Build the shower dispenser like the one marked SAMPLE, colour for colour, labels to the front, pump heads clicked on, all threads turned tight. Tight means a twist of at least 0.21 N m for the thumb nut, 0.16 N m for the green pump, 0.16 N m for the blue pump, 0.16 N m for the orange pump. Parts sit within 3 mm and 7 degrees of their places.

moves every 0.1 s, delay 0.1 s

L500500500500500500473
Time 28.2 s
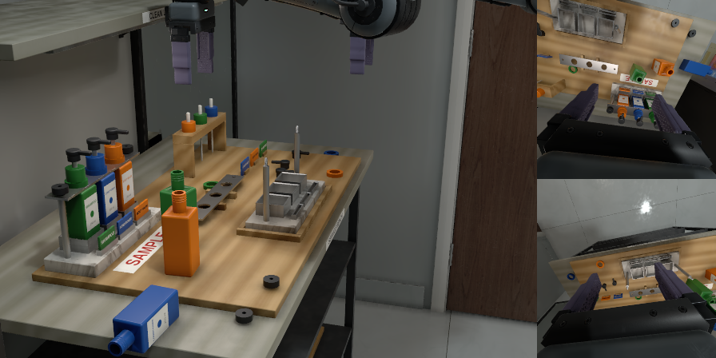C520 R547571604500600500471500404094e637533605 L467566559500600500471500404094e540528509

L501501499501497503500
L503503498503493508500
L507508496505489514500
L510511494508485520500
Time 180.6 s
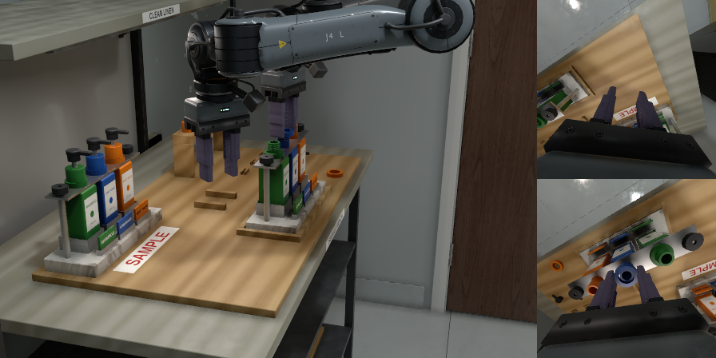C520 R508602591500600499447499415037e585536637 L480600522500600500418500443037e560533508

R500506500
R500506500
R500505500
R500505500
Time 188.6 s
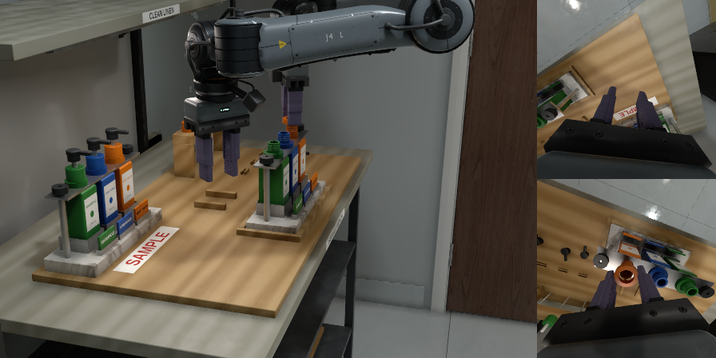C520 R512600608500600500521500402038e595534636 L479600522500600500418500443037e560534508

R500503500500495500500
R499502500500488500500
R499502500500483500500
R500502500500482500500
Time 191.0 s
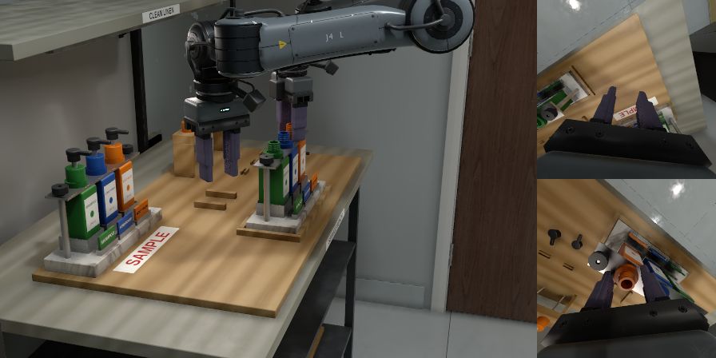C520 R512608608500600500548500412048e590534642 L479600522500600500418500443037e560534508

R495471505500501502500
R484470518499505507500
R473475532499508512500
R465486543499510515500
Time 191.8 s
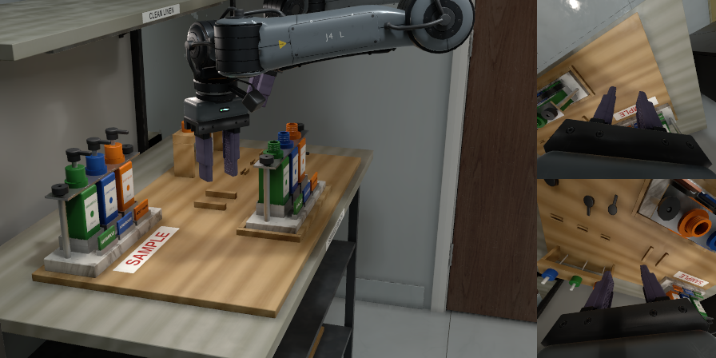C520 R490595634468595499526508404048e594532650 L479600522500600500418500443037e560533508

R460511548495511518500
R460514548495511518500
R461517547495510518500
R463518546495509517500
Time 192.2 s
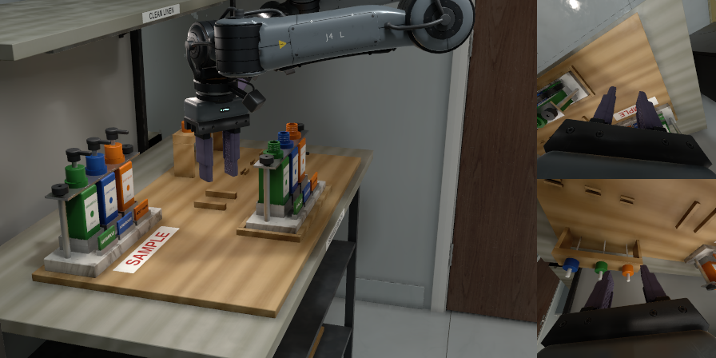C520 R473600655444583500508506401048e591530659 L479600522500600500418500443037e560533508

R469518539495508515500
R480518526497506510500
R490516512498503505500
R496509504
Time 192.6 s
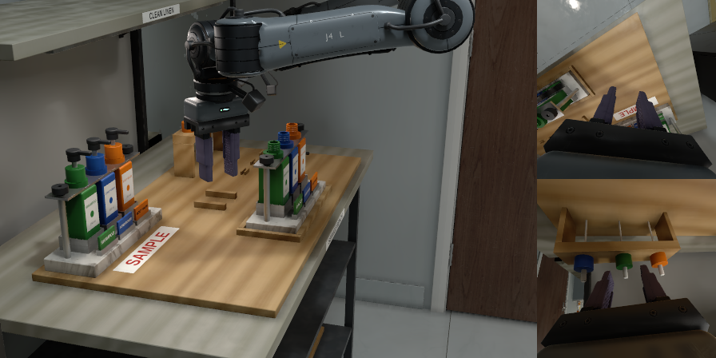C520 R461607670430571502498501400048e582532658 L479600522500600500418500443037e560533508

hold
hold
hold
hold
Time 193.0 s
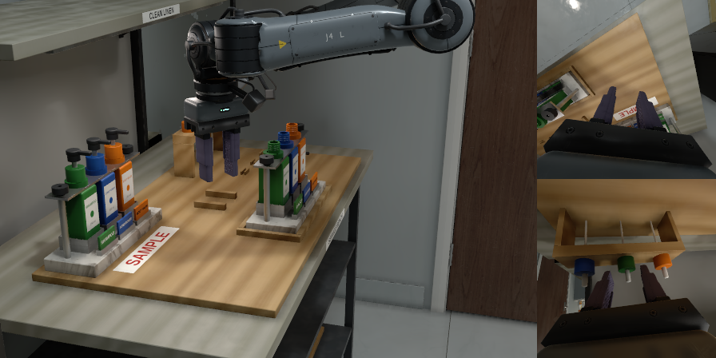C520 R461609670429571502497500400048e581532658 L479600522500600500418500443037e560533508

hold
hold
R493507500
R487513500
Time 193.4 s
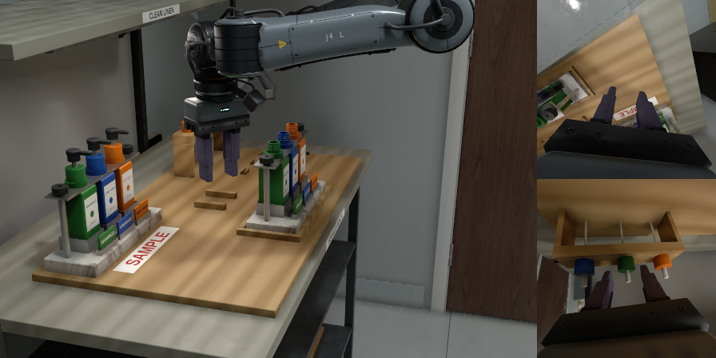C520 R461609670429571502497500400048e581532658 L480600522500600500418500443037e560533508

R485512500
R489510500
R495506501
R499502500
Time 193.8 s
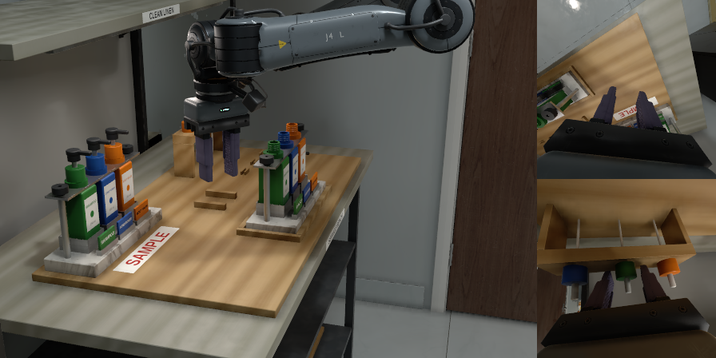C520 R455614670429571502497500400048e573533657 L479600522500600500418500443037e560533508

hold
hold
R500500500500500500460
R500500500500500500460
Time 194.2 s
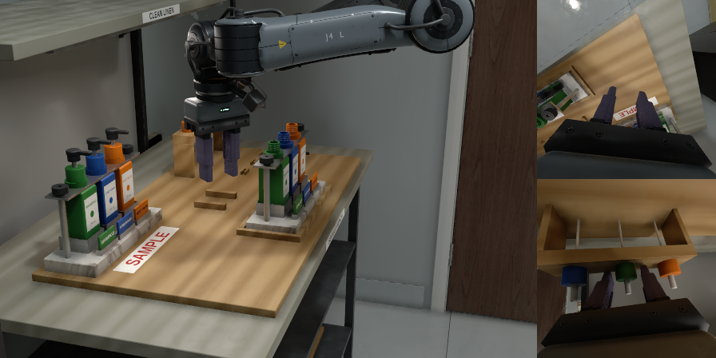C520 R455614670429571502497500400048e572533657 L479600522500600500418500443037e560533508

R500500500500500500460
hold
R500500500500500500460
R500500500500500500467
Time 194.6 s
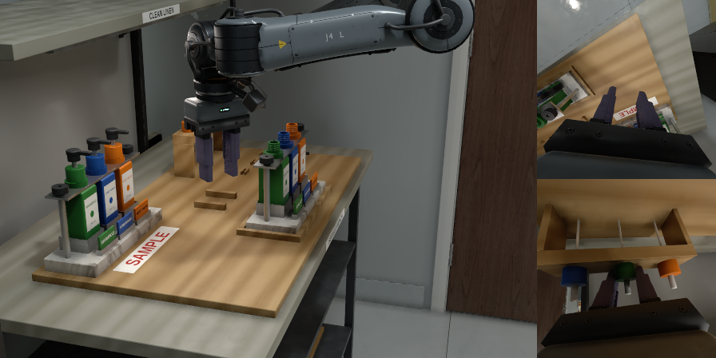C520 R455614670429571502497500400032e572533657 L479600522500600500418500443037e560533508

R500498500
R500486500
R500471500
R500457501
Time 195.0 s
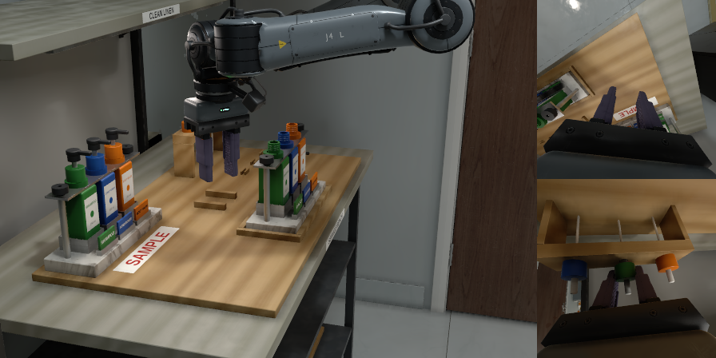C520 R455610670429571502497500400032e574533657 L479600521500600500418500443037e560534508

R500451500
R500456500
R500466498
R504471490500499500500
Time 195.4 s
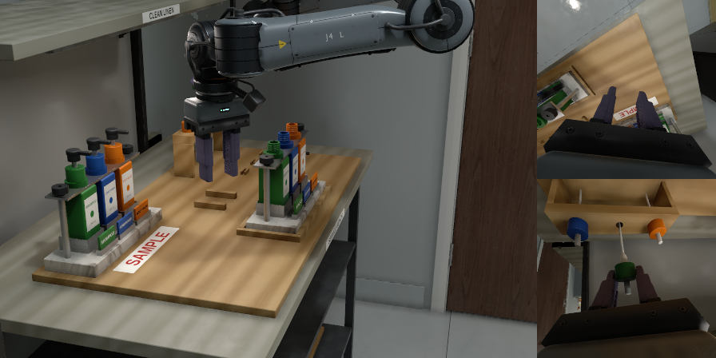C520 R455589670429571502497500400032e581531661 L479600522500600500418500443037e560534508

R510474478500498500500
R518481462500496500500
R524489449500495500500
R527492443500495500500
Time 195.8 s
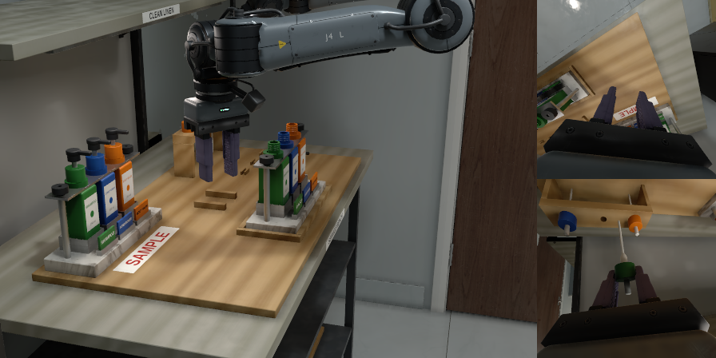C520 R461581658430571499501500400032e587530660 L479600522500600500418500443037e560533508

R526492443500495501500
R526491443500495501500
R526492444500495500500
R526492444500495500500
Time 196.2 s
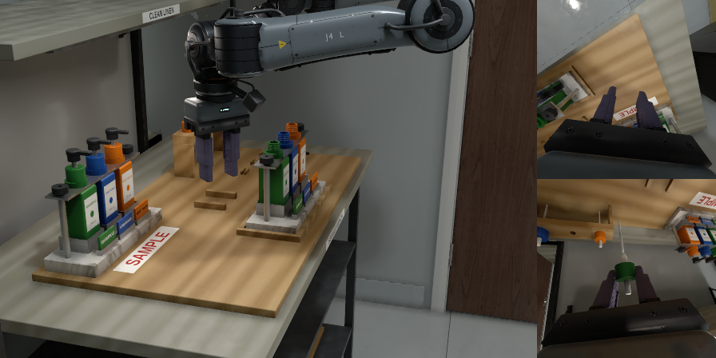C520 R473577632429571494509500400032e599529652 L479600522500600500418500443037e560534508

R527492443500495500500
R527491443500495500500
R526491444500495500500
R526491443500495500500
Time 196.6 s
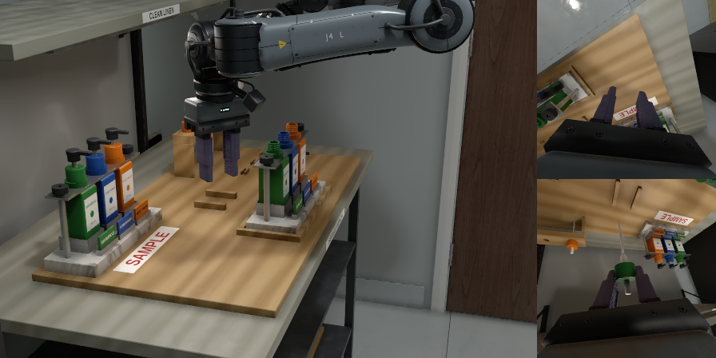C520 R484573607430571488517500401032e607528643 L479600522500600500418500443037e560534508

R527492444500495500500
R526492445500495500500
R524494449500495500500
R518501462
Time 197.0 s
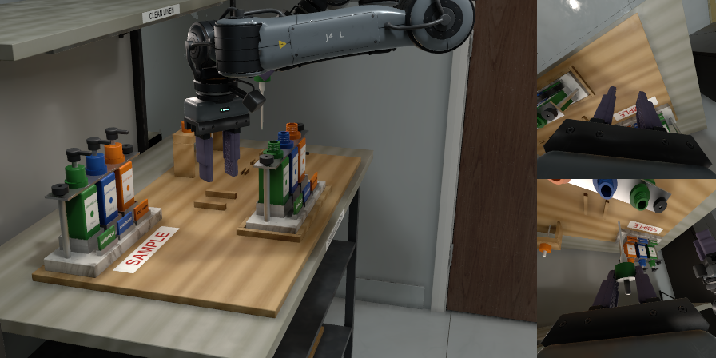C520 R496569583431571483524500403032e613526630 L479600522500600500418500443037e560534508

R511507478500498500500
R504506490
hold
R500500500
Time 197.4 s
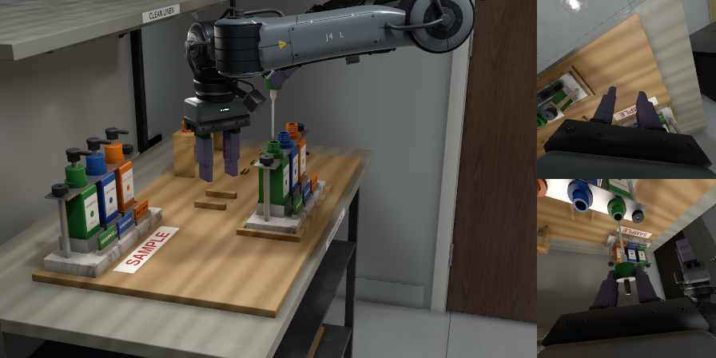C520 R500571574432571481527500404032e615525624 L479600522500600500418500443037e560533508

hold
R500502501
R500510500
R500519500
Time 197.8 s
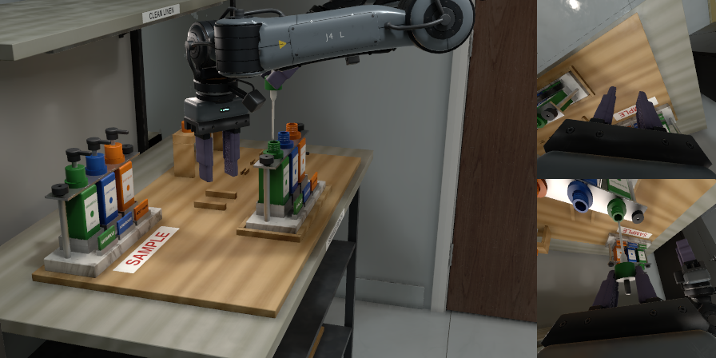C520 R500572574432571481526500404032e615525625 L479600522500600500418500443037e560533508

R500526500
R500531500
R500534500
R500532500
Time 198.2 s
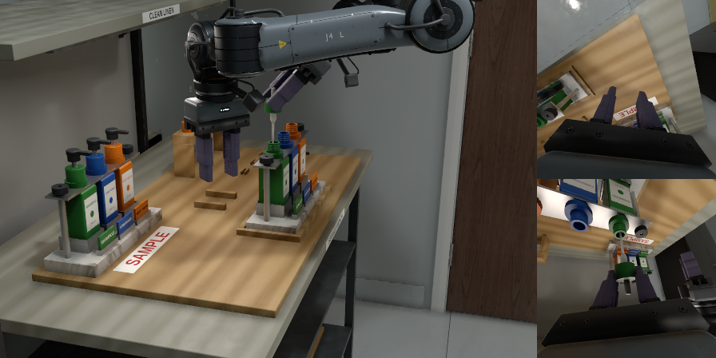C520 R500584574432571481526500404032e613526627 L479600522500600500418500443037e560533508

R500525500
R500518501
R500509500
hold
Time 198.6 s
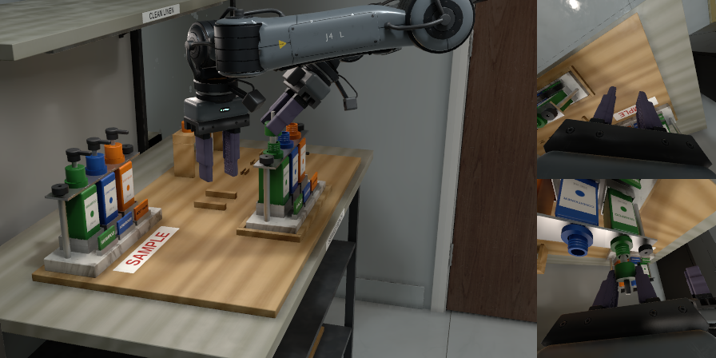C520 R500594574432571481527500404032e611528627 L479600522500600500418500443037e560533508

hold
hold
hold
hold
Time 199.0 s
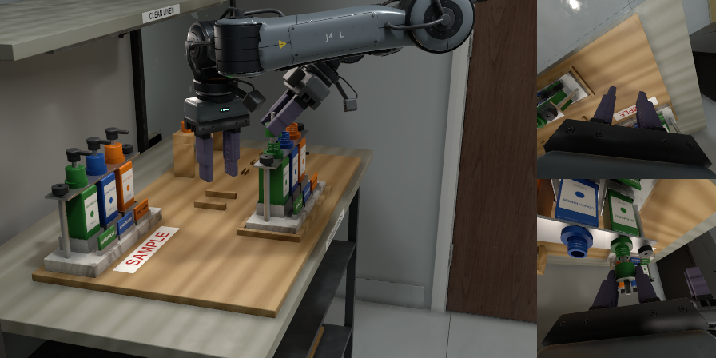C520 R500594574432571481527500404032e610528627 L479600522500600500418500443037e560533508

hold
R501501501
R501503501
R501505501
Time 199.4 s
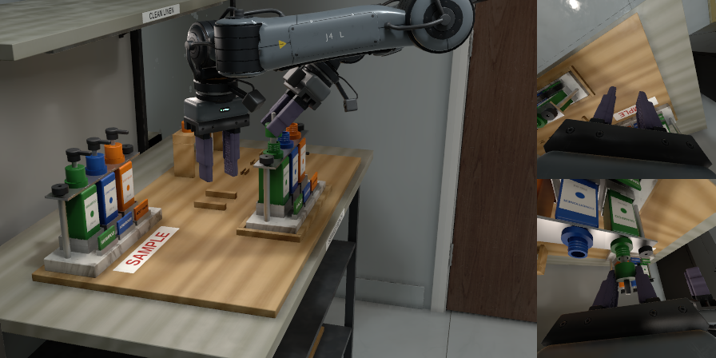C520 R500595574432571481527500404032e611528627 L479600522500600500418500443037e560533508

R500504500
R500504500
R500504500
R500504500
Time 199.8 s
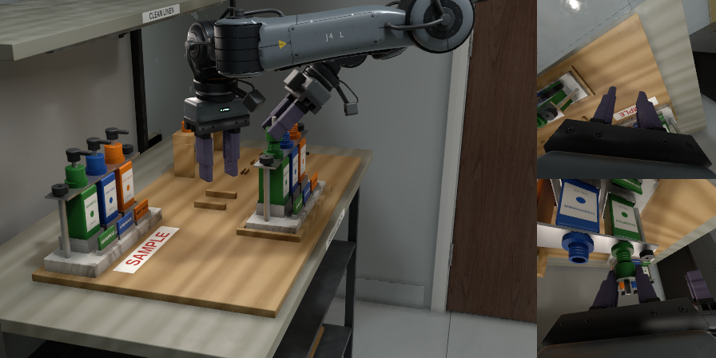C520 R500597575432571481527500404032e610528628 L479600522500600500418500443037e560533508

R500504500
R500503499500496500500
R500502499500490500500
R500501500500486500500
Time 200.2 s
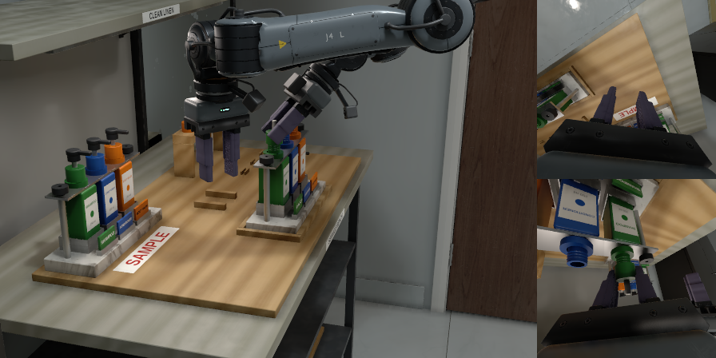C520 R500598574433571478531500405032e610528628 L479600521500600500418500443037e560533508

R500501499500484500500
R500501498500483500500
R499500499500484500500
R500500499500484500500
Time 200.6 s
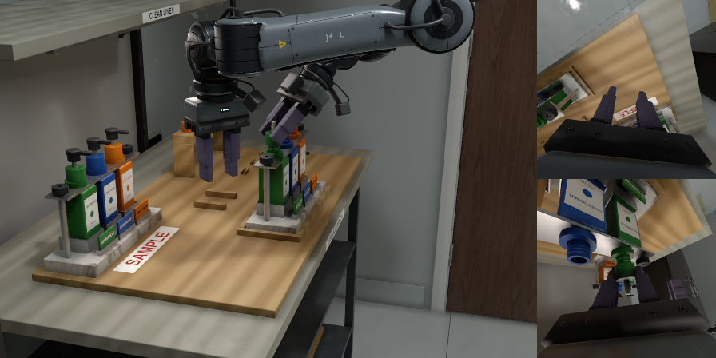C520 R500599574440571463553501415032e606530639 L479600522500600500418500443037e560533508

R501501498500484500500
R501502499500487500500
R501504500
R500504500
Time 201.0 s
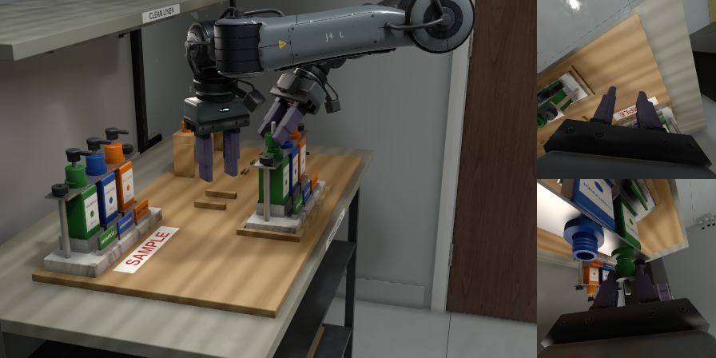C520 R500599573448571452569501427032e600530648 L479600522500600500418500443037e560533508

R500504500
R500504501
hold
R499502501500500500500
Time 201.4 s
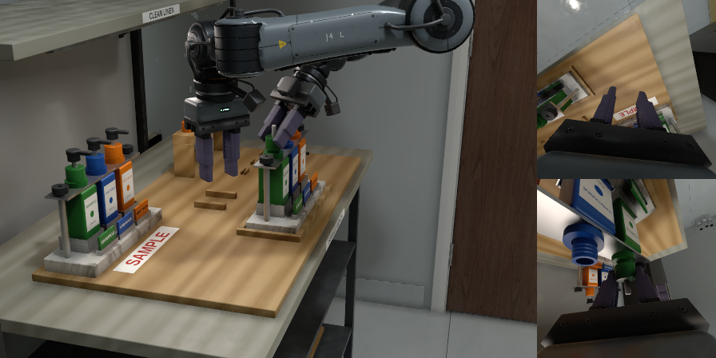C520 R501601573449571452569500427032e599531648 L479600522500600500418500443037e560533508

hold
hold
R500500500500500500500
hold
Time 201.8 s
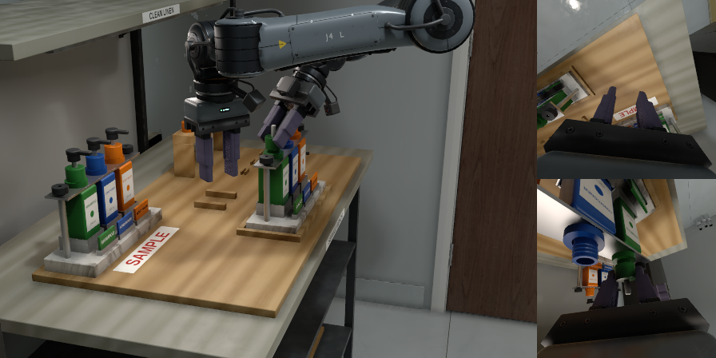C520 R501601573449571451569500428032e599531648 L479600522500600500418500443037e560533508

hold
hold
R500500500500500500512
hold
